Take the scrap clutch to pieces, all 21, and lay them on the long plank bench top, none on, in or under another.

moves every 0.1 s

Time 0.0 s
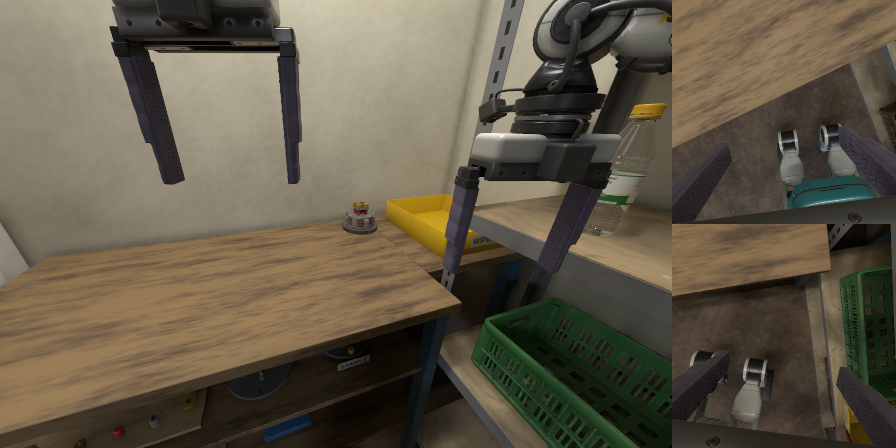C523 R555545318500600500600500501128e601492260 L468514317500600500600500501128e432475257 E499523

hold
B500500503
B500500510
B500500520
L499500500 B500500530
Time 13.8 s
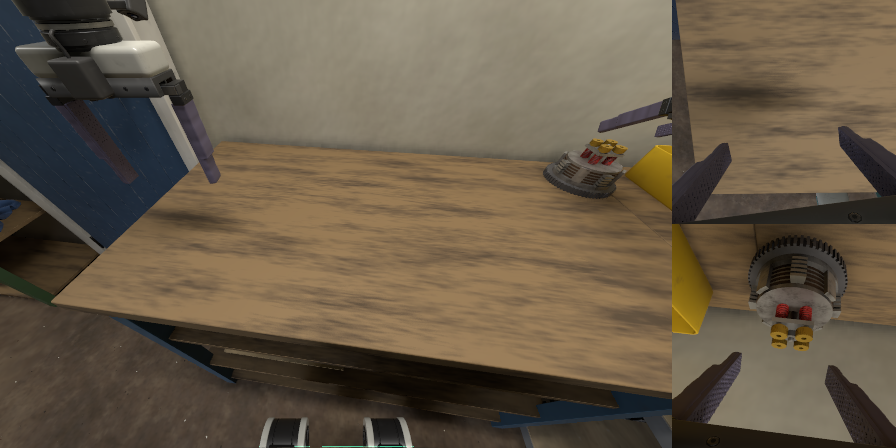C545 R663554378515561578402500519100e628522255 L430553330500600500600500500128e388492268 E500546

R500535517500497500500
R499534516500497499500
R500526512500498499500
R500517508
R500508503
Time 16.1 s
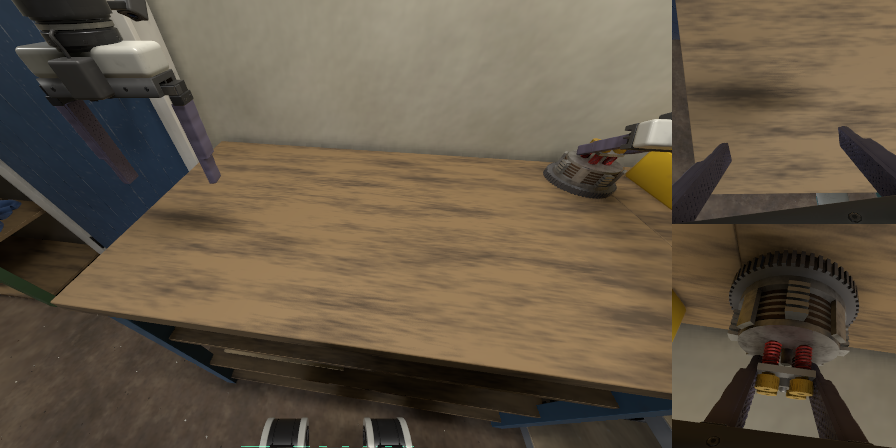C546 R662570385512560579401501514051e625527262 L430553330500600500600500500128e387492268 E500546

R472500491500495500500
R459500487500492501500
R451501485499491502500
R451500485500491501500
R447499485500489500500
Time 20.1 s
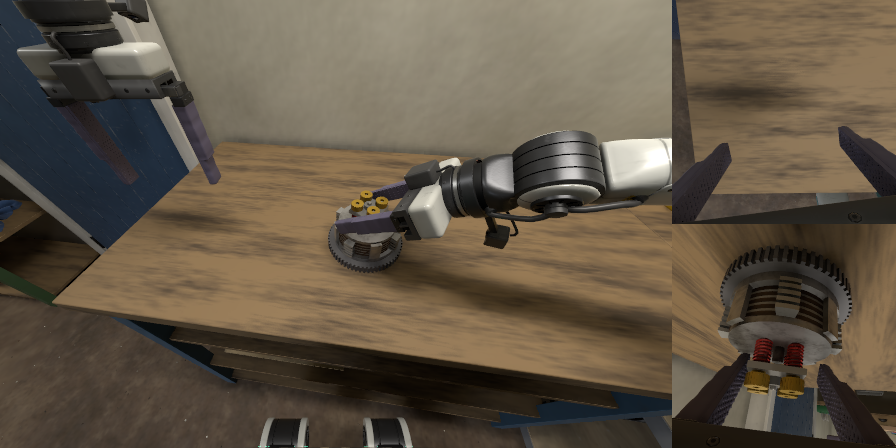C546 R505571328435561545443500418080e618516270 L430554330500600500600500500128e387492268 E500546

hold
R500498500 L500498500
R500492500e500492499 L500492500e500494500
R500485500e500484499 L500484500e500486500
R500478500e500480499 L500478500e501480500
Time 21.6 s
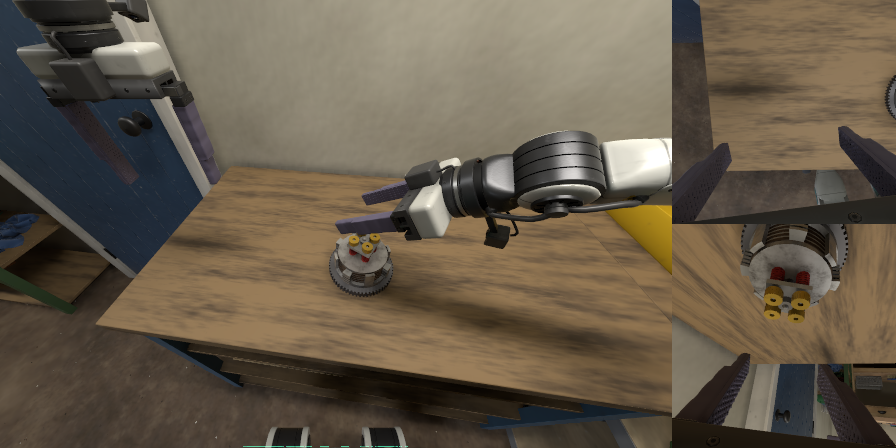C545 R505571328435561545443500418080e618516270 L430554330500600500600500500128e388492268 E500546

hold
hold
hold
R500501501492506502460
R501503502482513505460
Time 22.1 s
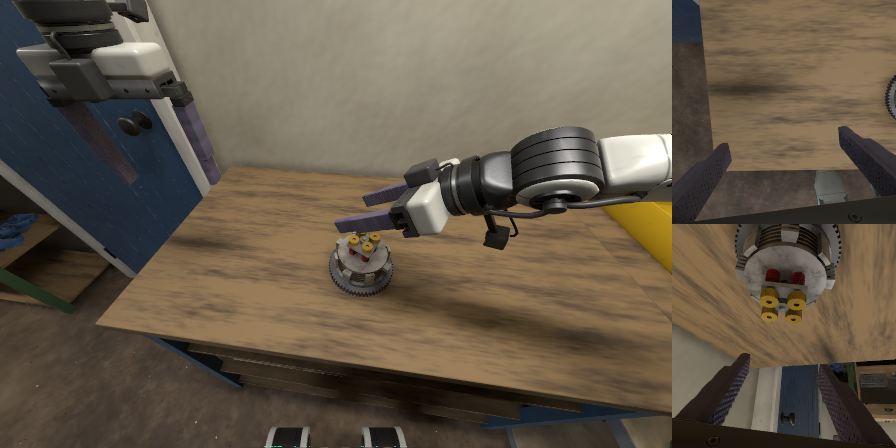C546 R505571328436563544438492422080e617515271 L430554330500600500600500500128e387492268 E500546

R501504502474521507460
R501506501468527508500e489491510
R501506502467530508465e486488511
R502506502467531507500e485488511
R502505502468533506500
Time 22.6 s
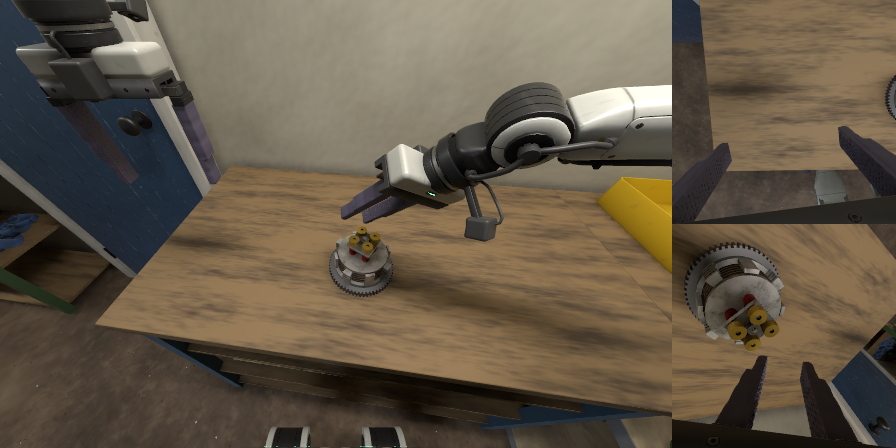C546 R506574329446578533416450481032e611511276 L430554330500600500600500500128e387492268 E500546

R502505502470534505500
R502505502471536503500
R502505502472537502500
R502505502473538501500e478485509
R503505502475539500500e477484508
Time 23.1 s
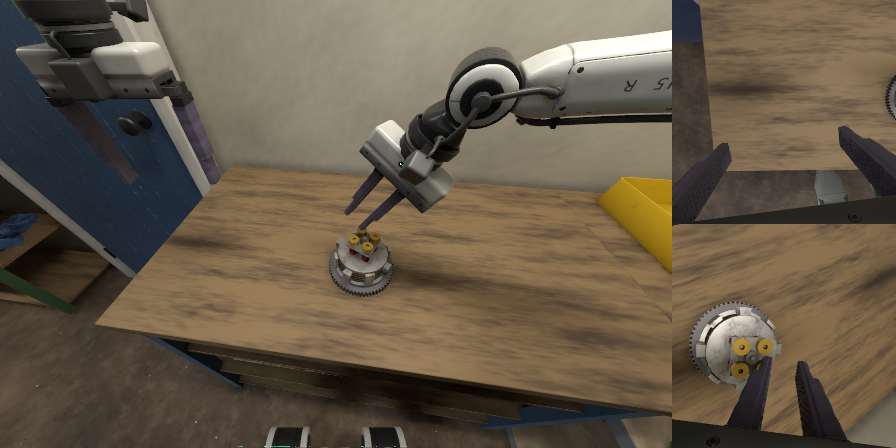C546 R507577331461590520435458564028e600504282 L430553330500600500600500500128e387492268 E500546

R503505501476539498500e476485508
R503505501478540497500
R502504502479541496500
R502504502481540495500
R502504501486533495500
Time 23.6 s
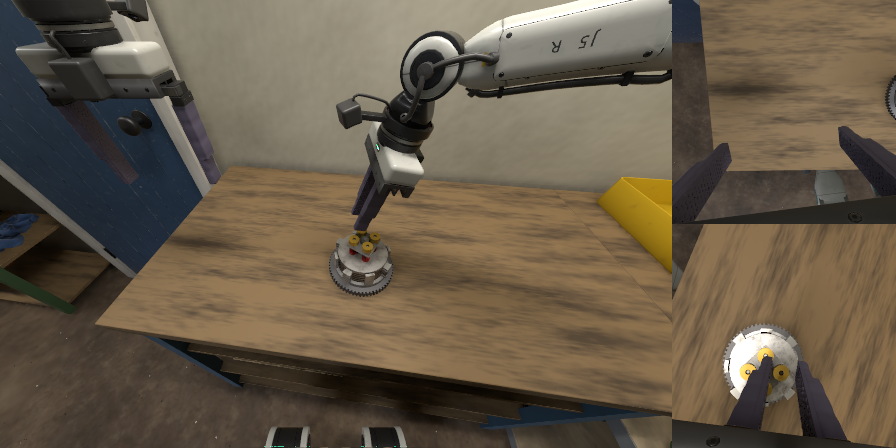C546 R508580331477597505499494600028e586497287 L430553330500600500600500500128e388492268 E500546

R501502501491523496500
R501501500495512498500
hold
R500500500
hold
R500502500
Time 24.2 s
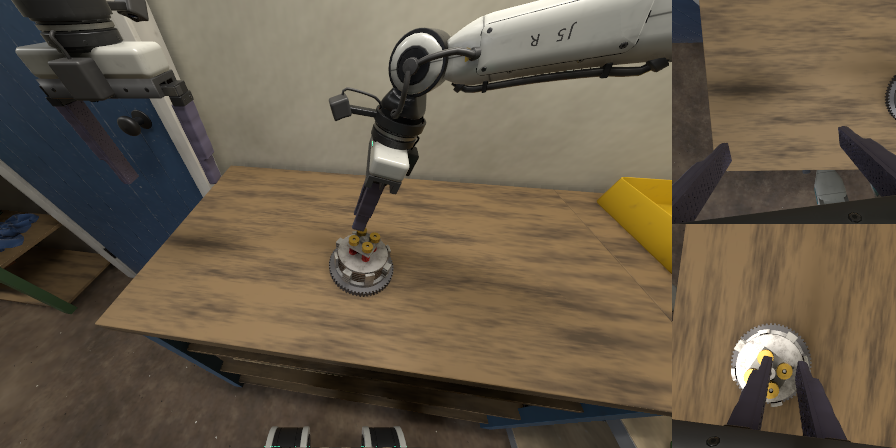C546 R509580331480598502515500599028e582496288 L430553330500600500600500500128e387492268 E500546

R500512501
R500520502501501500500
R500516502
R500506501
hold
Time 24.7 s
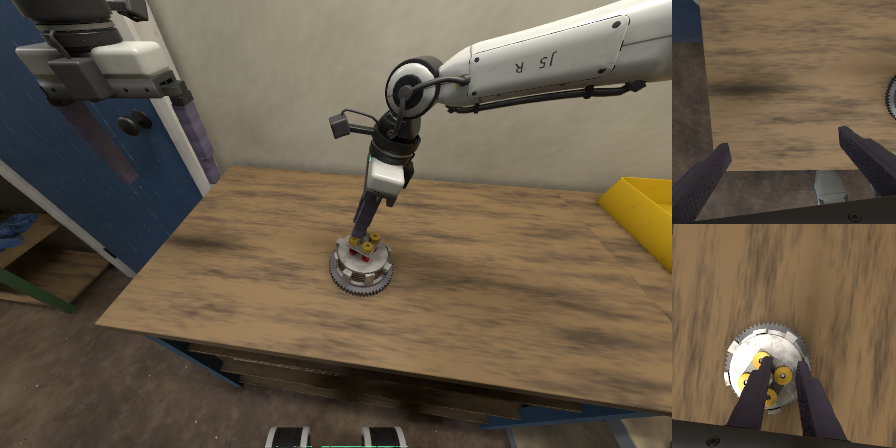C546 R509586332480598503515500599028e582498289 L430553330500600500600500500128e387492268 E500546

R500501501500500500471
hold
hold
hold
hold
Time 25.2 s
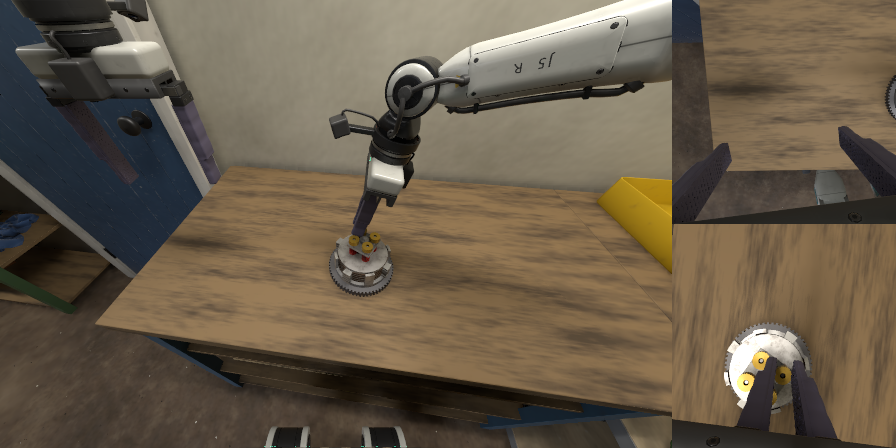C546 R509586332480598503515500599018e581498290 L430553330500600500600500500128e387492268 E500546

hold
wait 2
R500500498500475500500
R501500497500450500500
R502500496500442500500
R502500497500442500500
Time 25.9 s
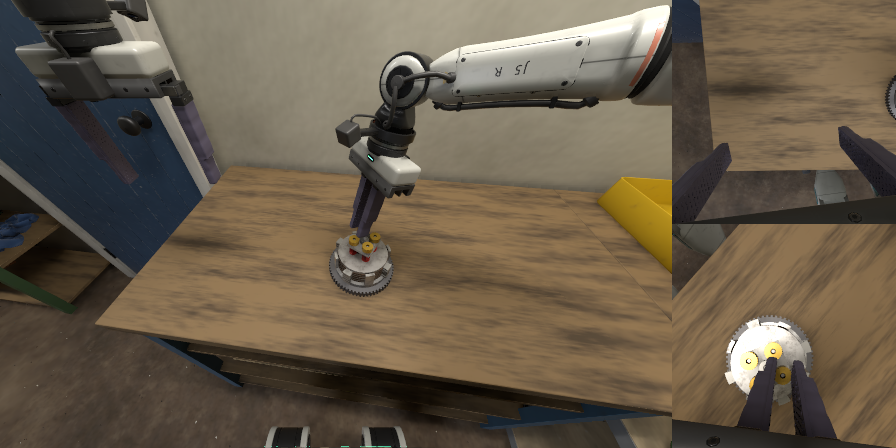C546 R509586331483598489448500586018e581506294 L430553330500600500600500500128e387492268 E500546

R503500497501441500500
R504501498501441500500
R504501499501441500500e481509508
R505501500500441500500e480505506
R505501501500441500500
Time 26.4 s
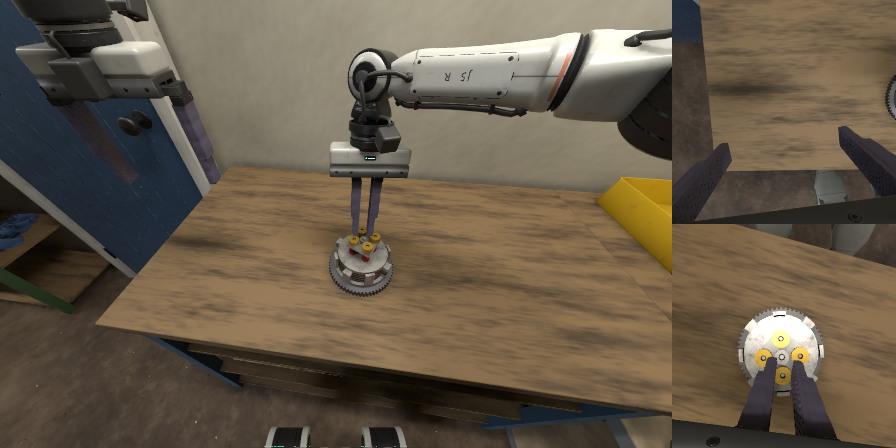C546 R511586330502598480400500491018e571512299 L430553330500600500600500500128e388492268 E500546

R504501502500441501500
R504501503501441501500
R503501504501440501500
R503501504500440500500
R502501505500441500500 L500500501
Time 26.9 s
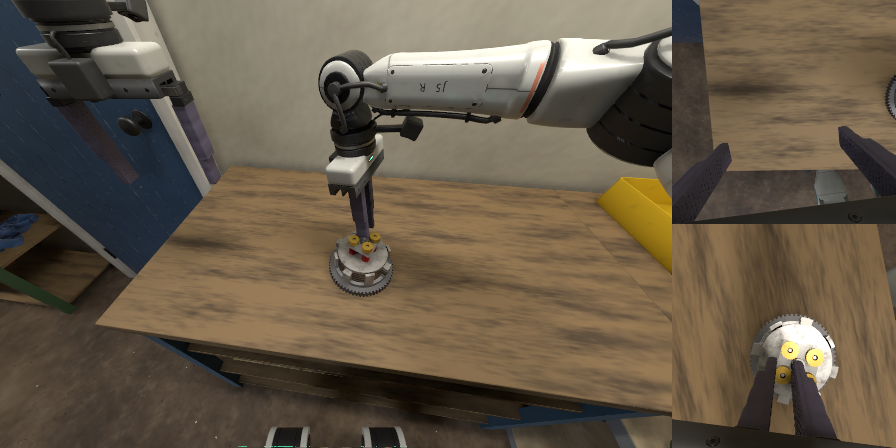C546 R513586331519598493465500406018e566514300 L430554330500600500600500500128e388492268 E500546

R501501505500441500500e505496498
R500501505500441500500
R499501505500441500500
R498501504499442500500
R497501504499442500500
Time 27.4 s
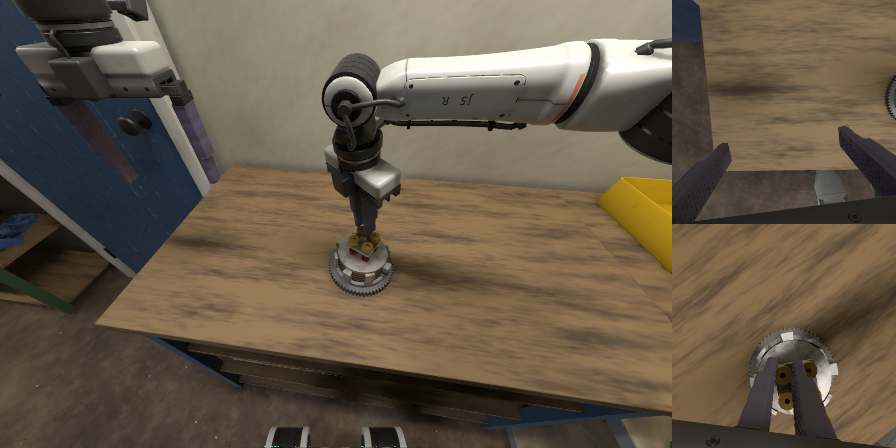C546 R513586333514598514568500427018e572513299 L430553330500600500600500500128e388492268 E500546

R496501503500441500500
R496501502500441500500e523505495
R496501501500441499500e521506495
R496501500500441499500e519509496
R496501499499441499500e518511496
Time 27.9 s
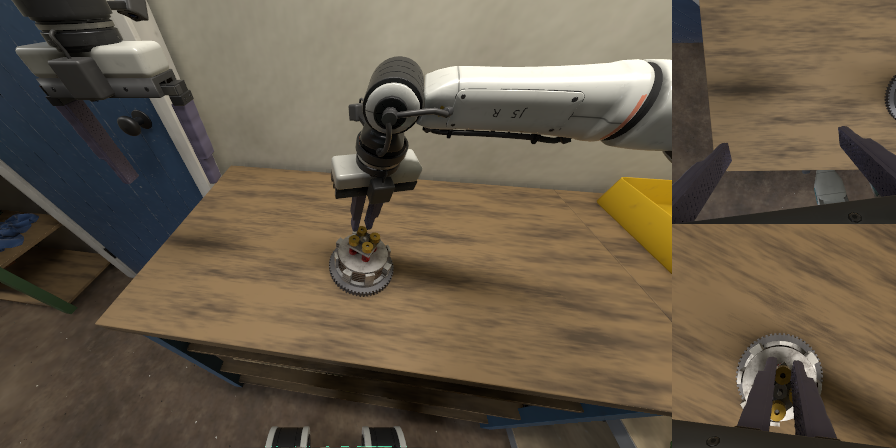C546 R510586334494598519596500529018e584517296 L430553330500600500600500500128e388492268 E500546

R496501498499441499500e515513497
R497501498500445500500e511512498
R498501498500466500500
R500501500501488500500
hold
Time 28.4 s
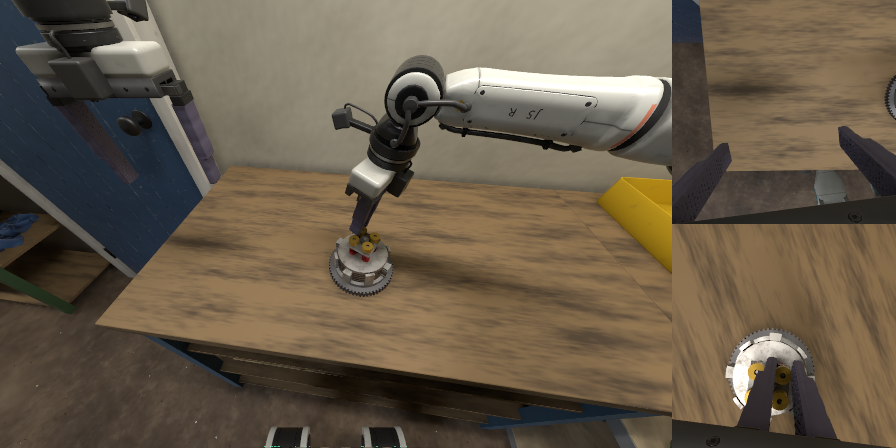C546 R509586333483598512559500581018e589522296 L430553330500600500600500500128e388492268 E500546

hold
R500500500500500499510
R501499501500505499508
R502498502500525500500
R502499501500546500500
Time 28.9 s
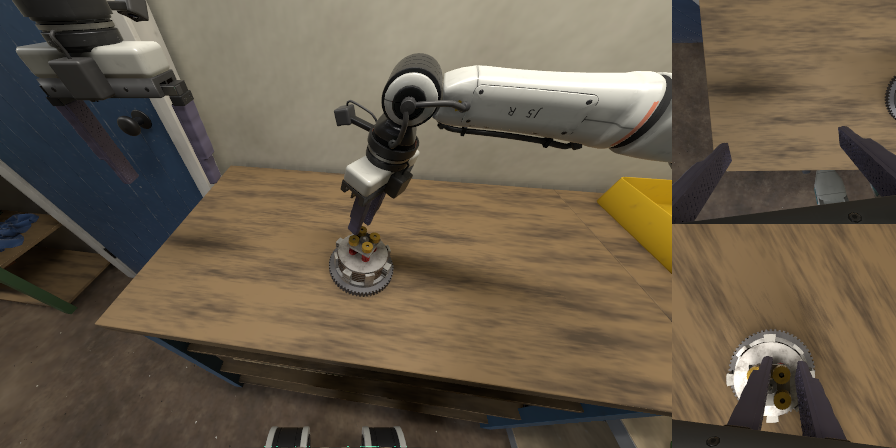C546 R510585334487598516578500563028e589521295 L430553330500600500600500500128e387492268 E500546

R503500502500557500500
R504500502500559500500
R504500501500559500500e479487504
R504500499500560500500e477487504
R504500498500560500500e477491504
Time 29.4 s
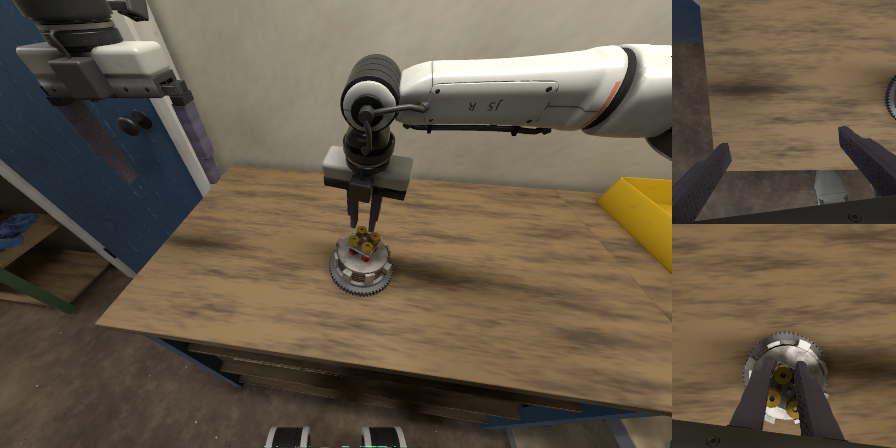C546 R512586334509598518591500458026e578514298 L430553330500600500600500500128e388492268 E500546

R504500498500559501500e479495504
R503500496500559501500e481497503
R502500496500559500500e482499503
R501500496500559500500e484498502
R501500496500559500500
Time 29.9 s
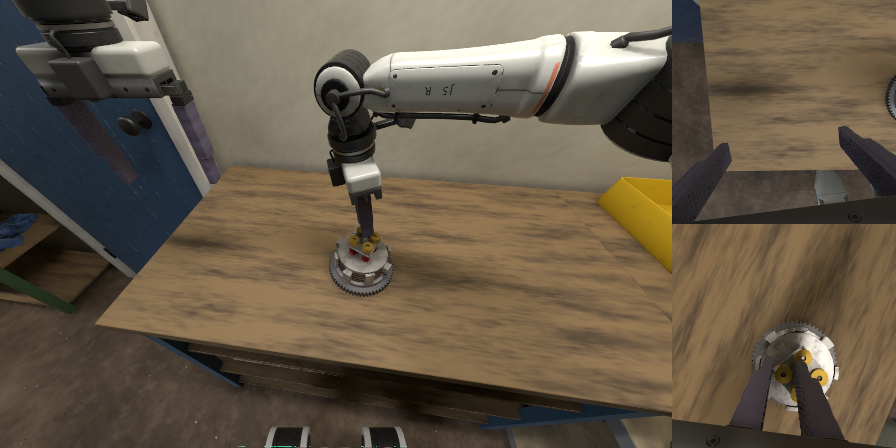C546 R513585332520598500502500400026e568512299 L430553330500600500600500500128e388492268 E500546

R500500496500559500500
R498500495500558500500
R497500496500558500500
R497500497501559500500
R497501498501559500500
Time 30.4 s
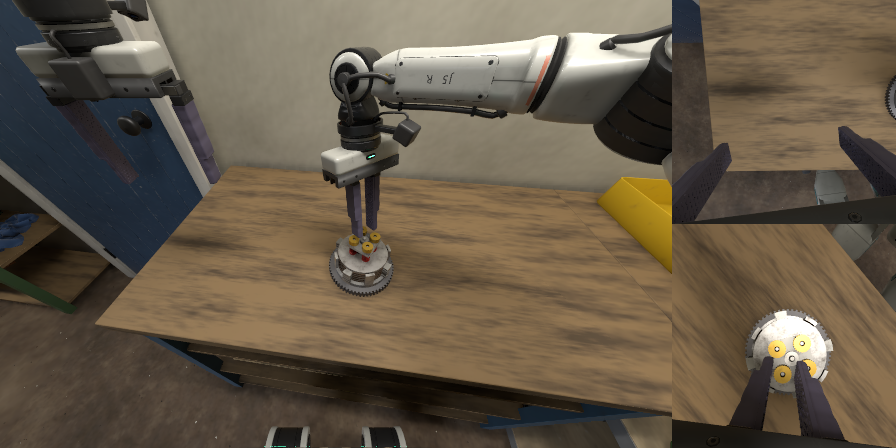C546 R512585330509598483411500454026e567513300 L430553330500600500600500500128e388492268 E500546

R496500499500559500500e514495496
R496500499500559500500e516493495
R496500500500559500500e518490493
R496500502500559500500e519490492
R496499503500559500500e519488490
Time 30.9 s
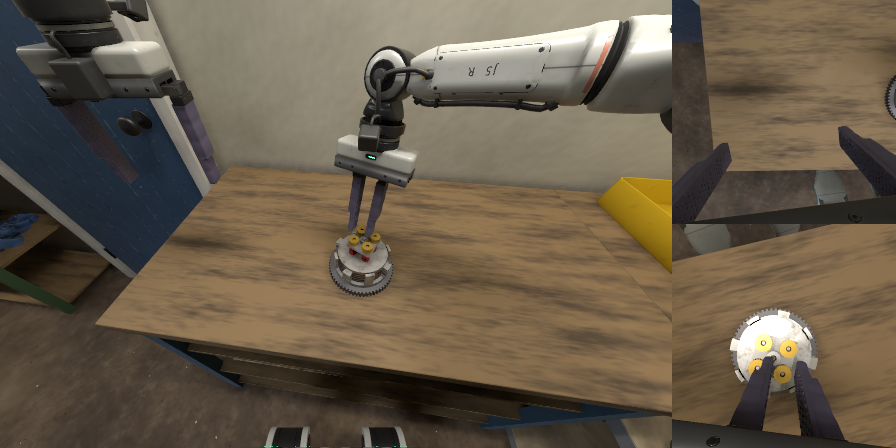C546 R510586330488598484420500560026e576509297 L430553330500600500600500500128e387492268 E500546

R497500503500559500500
R498500503500559500500
R498501504500559500500
R499501504500555500474
R500501502499534501500
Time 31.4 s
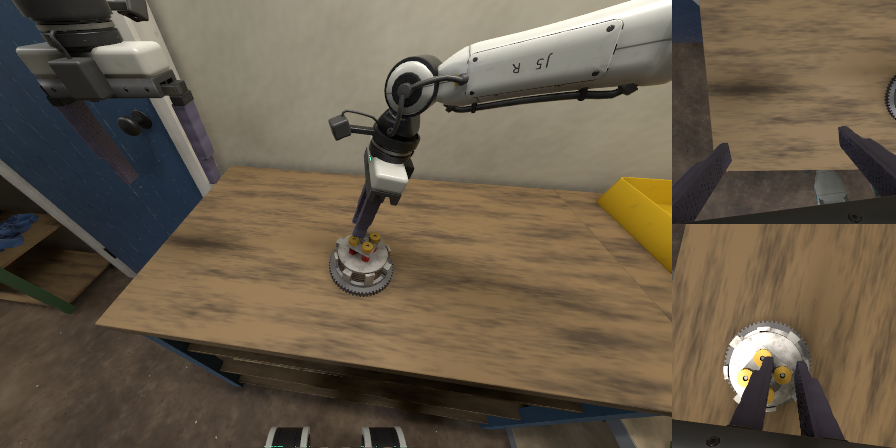C546 R509586332480598503511499599026e582499290 L430553330500600500600500500128e388492268 E500546

R500500501499507500500
R500500499500477500500
R500500496500453500500
R502501496500443500500
R502501496500441500500
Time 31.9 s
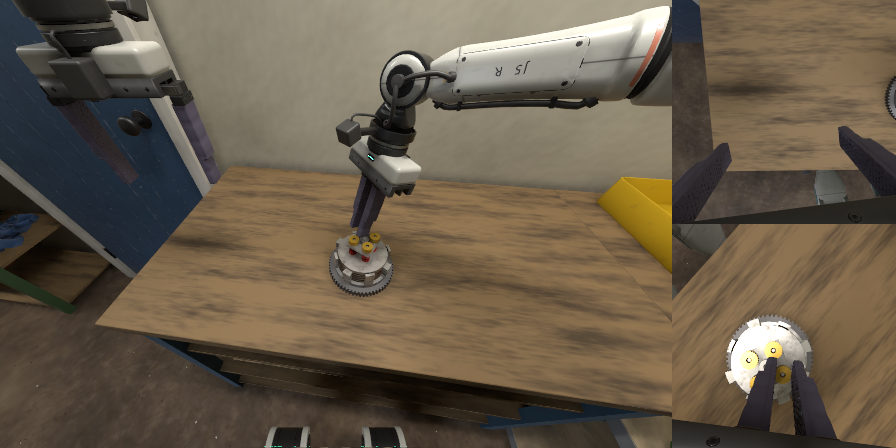C546 R509586331483598489448500586018e581506294 L430553330500600500600500500128e387492268 E500546

R502501497501441500500e483513511
R503501498501441500500
R504501498501441500500
R504501499500441501500
R504501500500441500500
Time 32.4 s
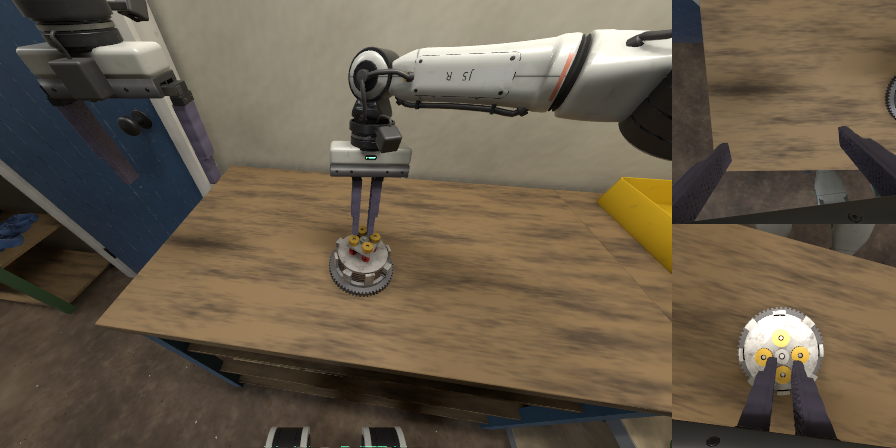C546 R511586330502598480400500491018e572512299 L430553330500600500600500500128e388492268 E500546

R504501501500441500500
R504501502500441500500
R504501503500441500500e494499500
R503501504500440500500e497497499
R502501504500440500500e501497499
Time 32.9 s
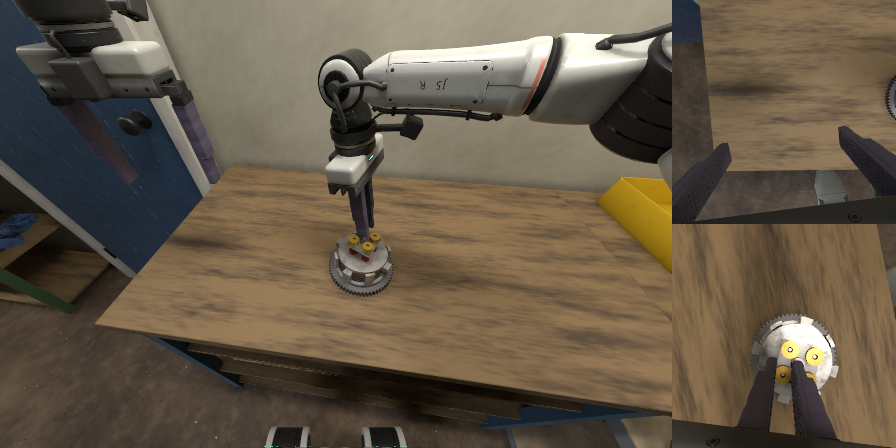C545 R513586331519598494465501406018e566513300 L430553330500600500600500500128e388492268 E500546

R501501505500441500500
R500501505499441500500
R499501505499441500500
R499501505500441500500
R498501504500442500500
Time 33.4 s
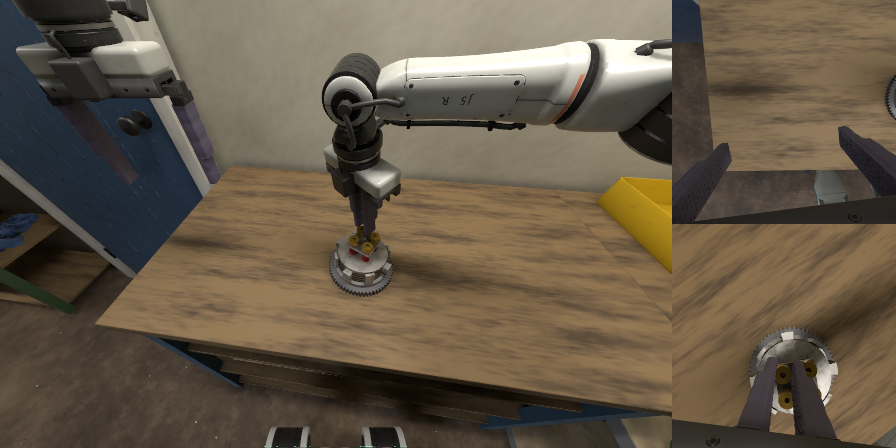C545 R512586333514598514569501427018e573514299 L430553330500600500600500500128e388492268 E500546

R497501503500442500500
R496501503500441500500e522504495
R496501502500441499500
R496501501500441499500
R496501500500441500500
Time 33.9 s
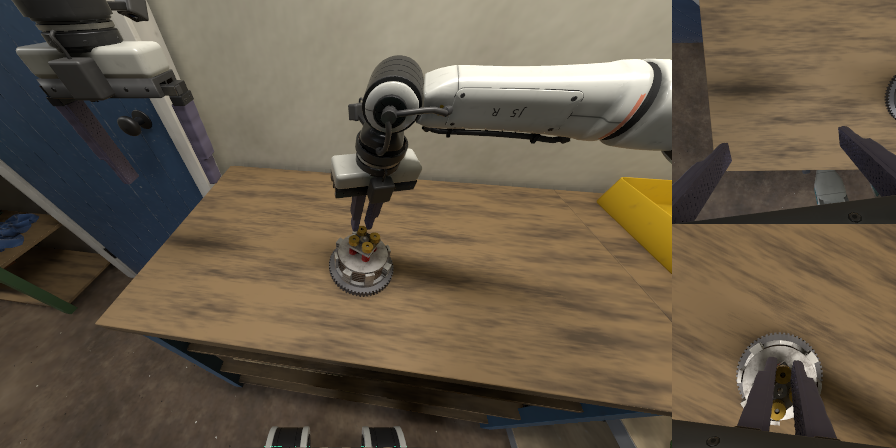C546 R510586334494598519596500529018e584517297 L430553330500600500600500500128e388492268 E500546

R496501499500441500500
R497501498500445500500
R498501499500466500500
R499501500500488500500
hold
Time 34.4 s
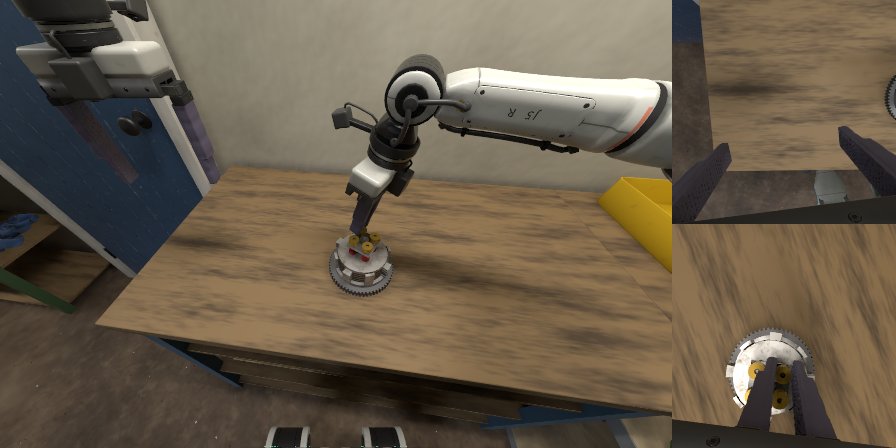C546 R509586333483598511559500581018e589523296 L430553330500600500600500500128e387492268 E500546

hold
R500500501500501500510
R500499501500505500508
R501499502500525499500e496491500
R503499503500547499500
R504499503501557500500
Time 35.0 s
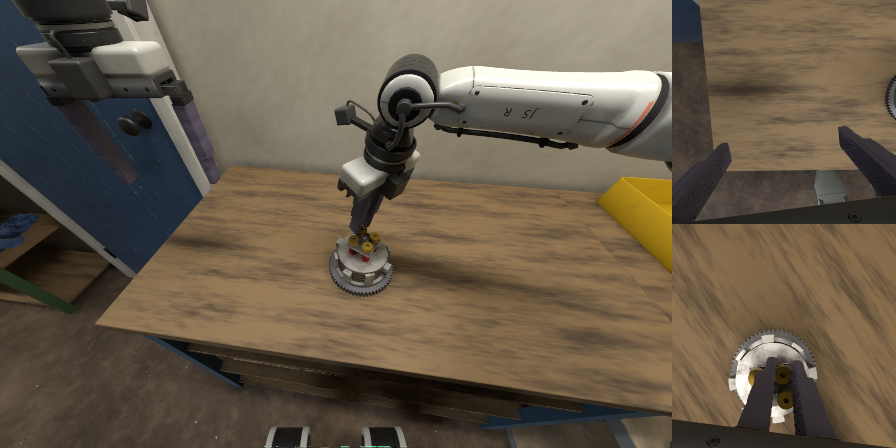C546 R510586334489598516584500554018e587520296 L430553330500600500600500500128e388492268 E500546

R504499502501559500500e483485503
R504499501500560500500e479486504
R504500499500560501500e478489504
R504501498500559501500
R504500498500559500500
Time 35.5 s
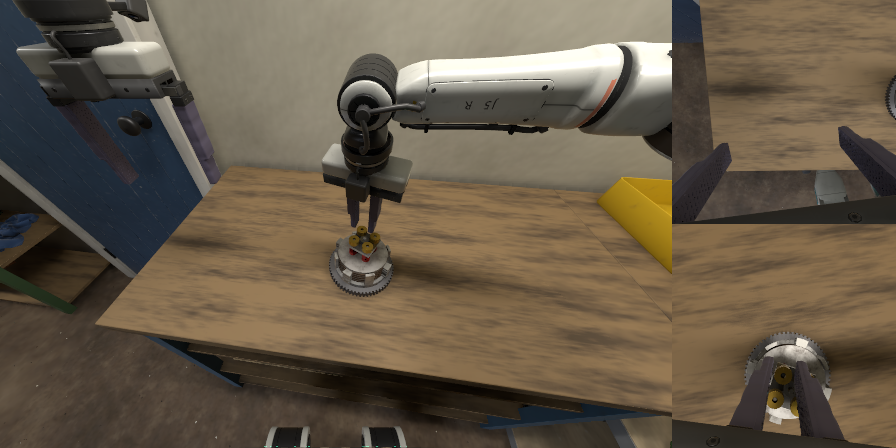C546 R512585334510598517586500448026e576514298 L430554330500600500600500500128e388492268 E500546

R503500496499559500500
R502500496500559500500
R502500496500559500500e485498502
R501501495500559500500e489498501
R499500495501559500500e494499500
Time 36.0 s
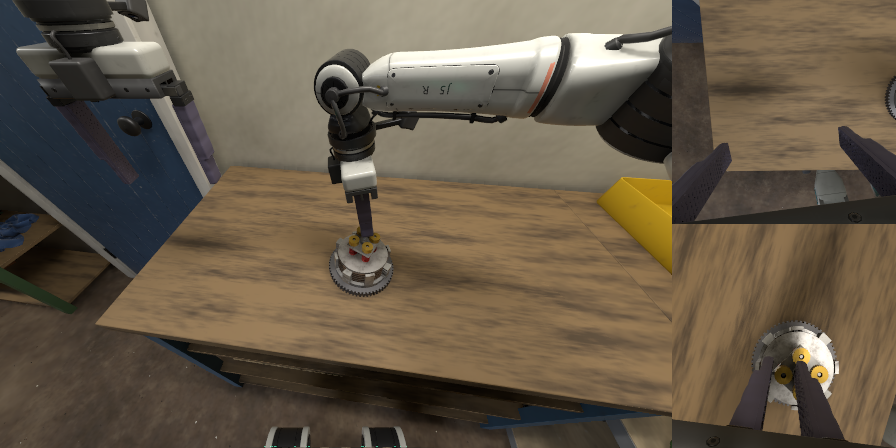C546 R513586332520598498491500400026e567513300 L430554330500600500600500500128e388492268 E500546

R498500496501558500500e498501500
R498500497500558500500e502501500
R497500497500559500500
R496500497500559500500
R496500498500559500500
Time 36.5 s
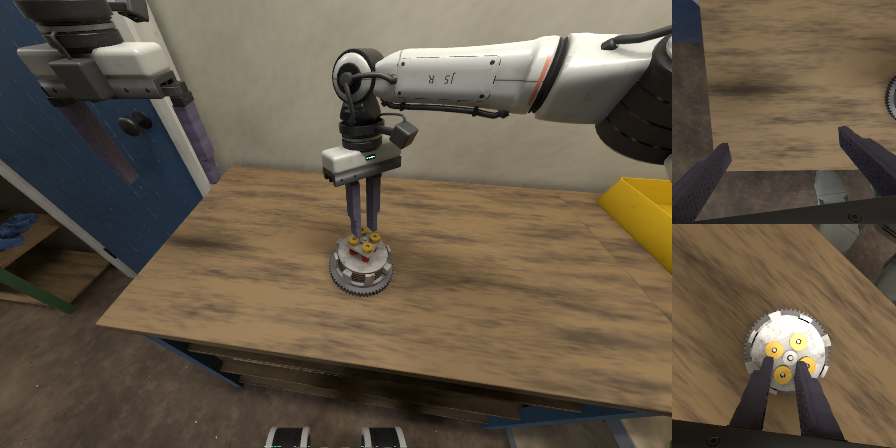C546 R512586330507598481407500464026e568513300 L430554330500600500600500500128e388492268 E500546

R496500500500559500500
R496500501500559500500e518491493
R496500501500559500500
R496499502500559500500
R497500503500559500500
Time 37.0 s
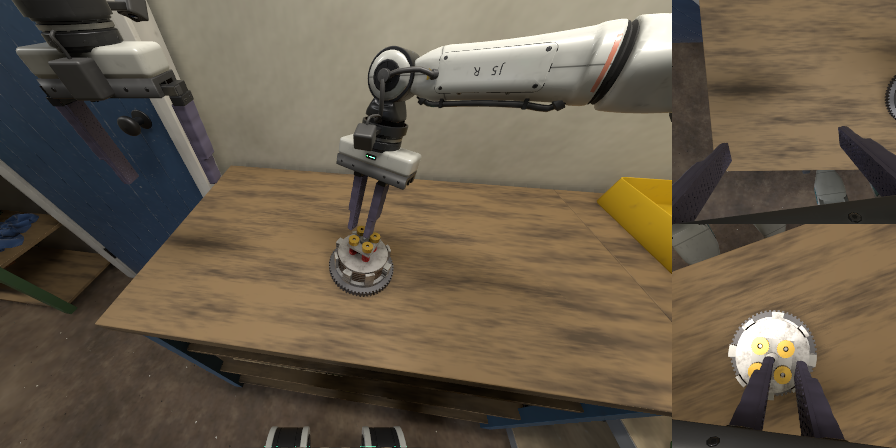C546 R509585330486598486427500568026e578508296 L430553330500600500600500500128e388492268 E500546

R498500504500559500500
R498500504500559500500e507478487
R499501504500555500474e500475487
R500501502499534500500
R500500501499507500500
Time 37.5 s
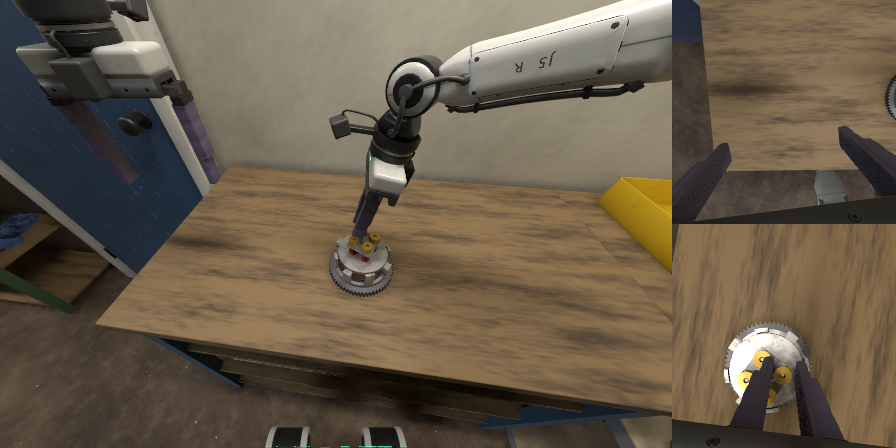C545 R509586332480598503514500599020e582498290 L430553330500600500600500500128e388492268 E500546

R500500498500477500500
R500500497500453500500
R501500496500443500500
R502500496500441500500
R503500497500441500500
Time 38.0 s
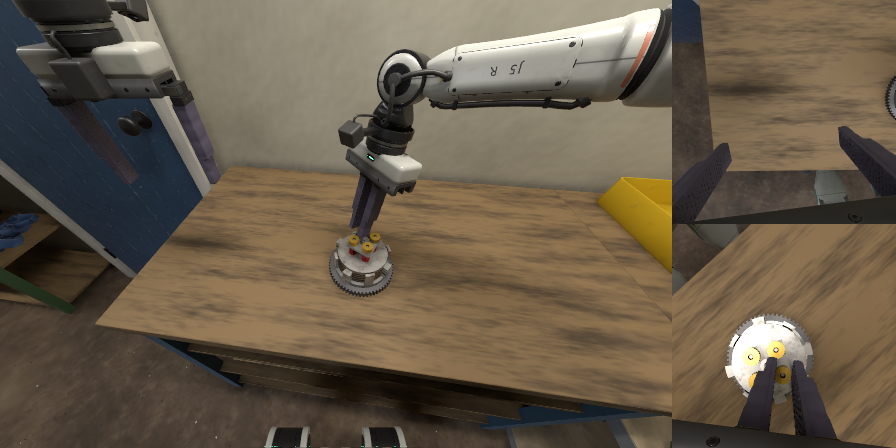C546 R509586330484598488439500579018e580507295 L430554330500600500600500500128e388492268 E500546

R504500498501441500500
R504500499501441500500
R504500500500441500500e480506506
R504500501500441500500e482503504
R504501501500441501500e486503503
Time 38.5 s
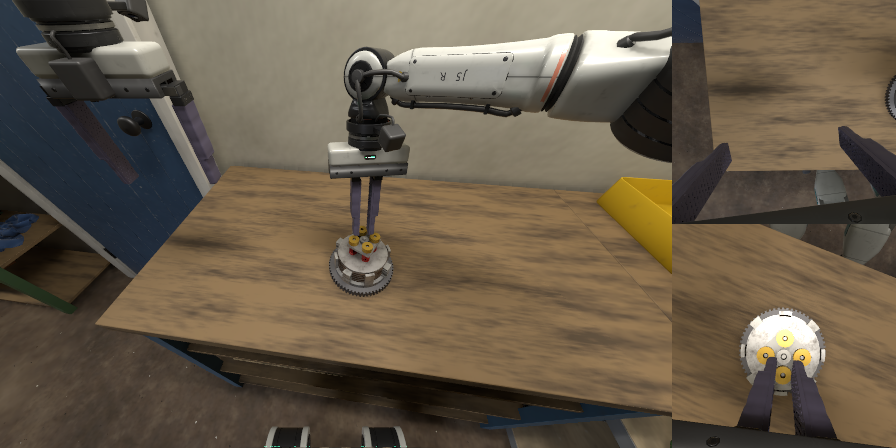C546 R511586330504598480402500480018e569513299 L430554330500600500600500500128e388492268 E500546

R504501502500441501500
R504501503500441501500
R503501504500441500500
R502501504500441500500
R501501505500441500500
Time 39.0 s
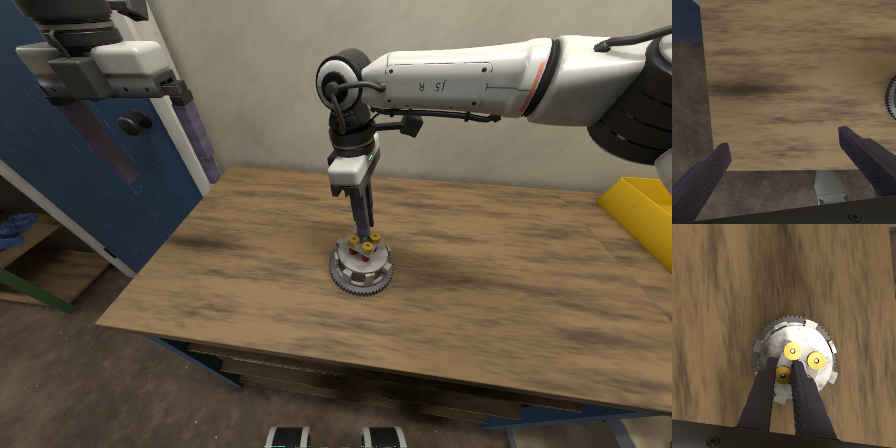C546 R513586331520598495475500403018e566514300 L430553330500600500600500500128e388492268 E500546

R500501505500441500500e510497498 L500500500
R499501505500441500500e514497497
R498501504499441500500
R497501504499441500500
R497501503499441500500
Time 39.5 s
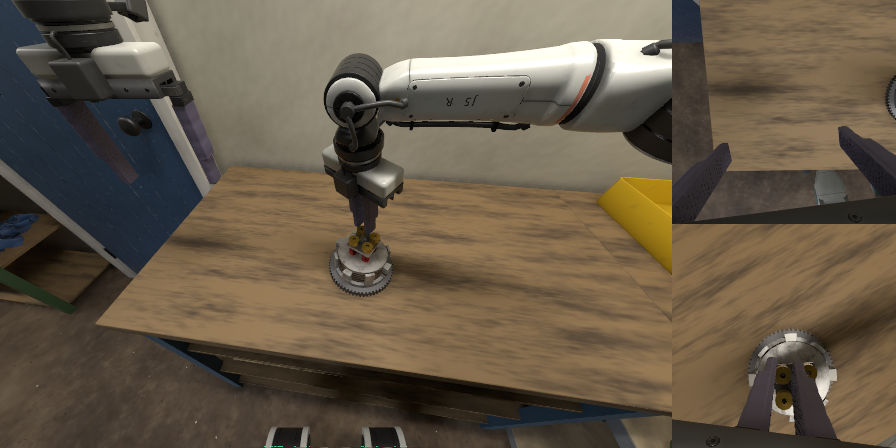C546 R512586334513598516576500435018e575514299 L430554330500600500600500500128e387492268 E500546

R496501502499442500500
R496501501500442500500
R496501500500441500500e520508495
R496501499500441499500e519509495
R496501498500441499500e515513497
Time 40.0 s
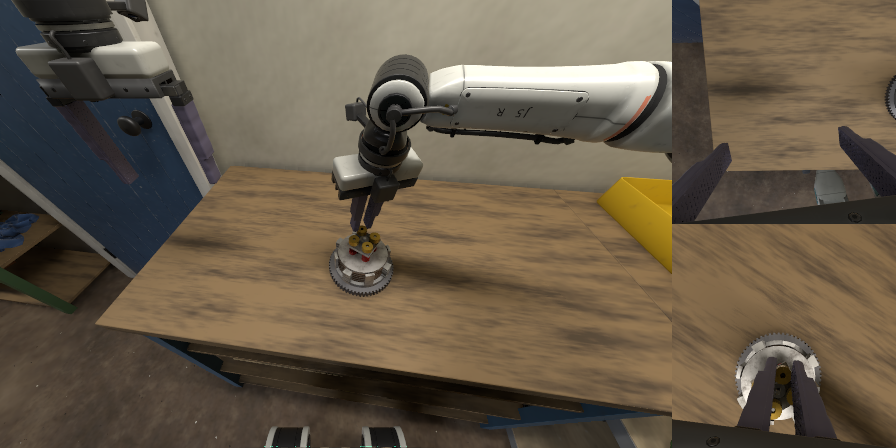C546 R510586334492598519592500539018e586519296 L430553330500600500600500500128e387492268 E500546

R497501498500445499500e511512498
R498501499500465500500
hold
R500501500500498500500
hold
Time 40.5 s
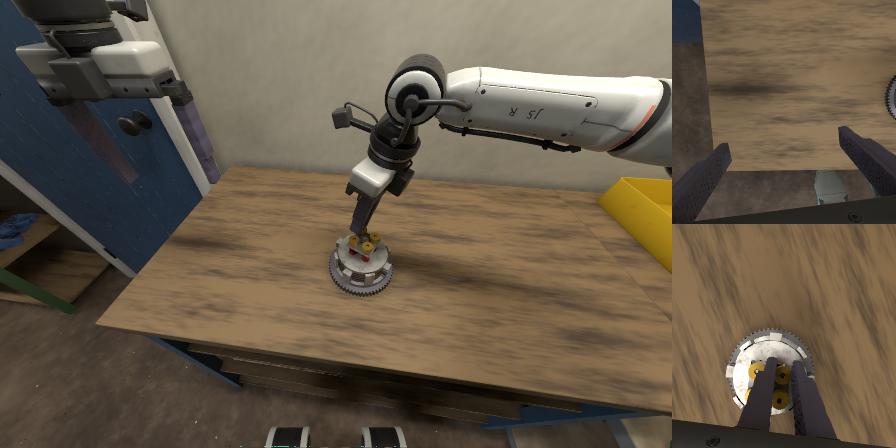C546 R509586333483598512559500581018e589522296 L430553330500600500600500500128e387492268 E500546

hold
R500501501500501499510
R500500501500505499508
R502500502499525499500
R503500502499547499500
R503499501499557499500
